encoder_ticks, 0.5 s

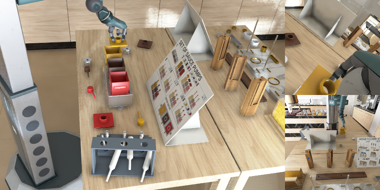R joints 17 68 132 -58 11, 411 -84 992, 6 11 -99, 90 -44 1, 17, tips 14 25 124, 15 68 125, 7 45 63. Torso joints 967. Base. Camera -341 -1156 1723, 51 58 -64, 78 -62 7
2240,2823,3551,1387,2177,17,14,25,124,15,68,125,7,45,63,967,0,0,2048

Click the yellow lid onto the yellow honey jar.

2241,2878,3558,1327,2176,2,15,35,122,16,58,123,7,45,63,967,0,0,2048
